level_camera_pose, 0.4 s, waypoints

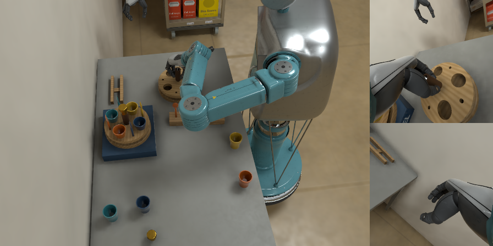R -237 1033 1350, 1 100 0, -98 1 -20, 44, tips 15 17 125, 21 76 126, 5 76 125. L -48 1089 1035, -2 100 3, 84 4 -55, 18, tips 16 -30 124, 20 -63 126, 4 -62 125. Base. Camera 1170, -1 81 59, 100 2 0
R441758588501600500402501480044t500500500i500500500m500500500 L488772509498600503584504445018t500500500i500500500m500500500 B500500500

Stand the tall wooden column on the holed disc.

R441758588501600500402501480045m500500501 L488775509497600503584504445003t499495499i500504499m500501500
